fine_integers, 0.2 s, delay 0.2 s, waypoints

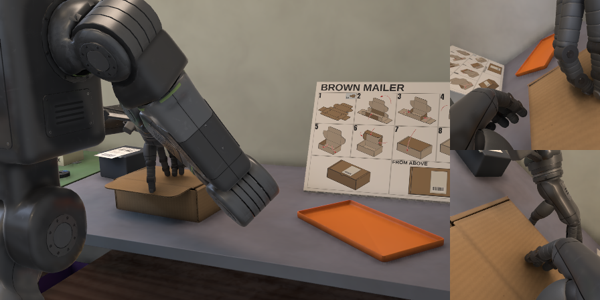R 385 -11 91, 4 1 -100, 97 25 5, 96, tips 15 -11 122, 21 103 125, 4 106 126, -13 107 122, -28 104 102. L 542 -7 57, -3 -35 -94, -9 93 -34, 80, tips 15 1 124, 21 -94 125, 4 -94 125, -13 -95 122, -27 -93 108. Base. Camera -586 -718 427, 85 47 -22, 48 -88 -4
38542,-1111,9072,19025,24654,562,9600,1541,-1149,12224,2056,10310,12505,411,10606,12555,-1279,10729,12187,-2782,10417,10202,54230,-736,5709,1266,-30477,5459,8014,1524,110,12430,2072,-9431,12529,368,-9376,12529,-1257,-9509,12171,-2716,-9311,10774,0,0,0

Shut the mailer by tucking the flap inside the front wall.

38564,-1094,8942,18999,24655,590,9600,1510,-741,12315,2063,10519,12464,415,10624,12553,-1274,10725,12191,-2855,10393,10255,54197,-806,5086,1324,-30527,5461,8028,1535,129,12427,2068,-9449,12527,372,-9394,12530,-1252,-9527,12169,-2772,-9458,10682,-16,-20,-4
